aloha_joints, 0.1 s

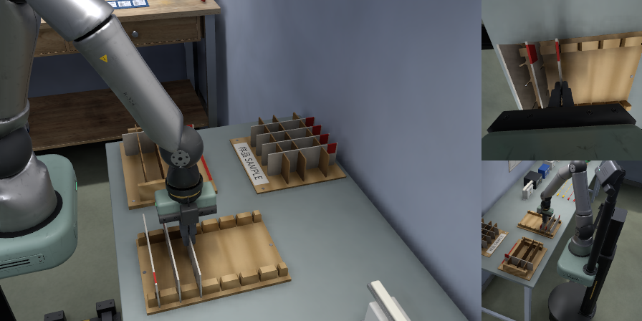R joints 43 21 18 133 -13 28 -103, 367 -161 65, 0 0 -100, 100 0 0, 2. Torso joints 514. Base. Camera 274 -819 725, 24 78 -58, 96 -29 1
[0.743, 0.361, 0.318, 2.315, -0.236, 0.496, -1.803, 0.02, 0.514, 0.000, 0.000, 0.000]

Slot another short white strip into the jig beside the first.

[0.743, 0.360, 0.319, 2.315, -0.235, 0.496, -1.804, 0.00, 0.514, 0.000, 0.000, 0.000]
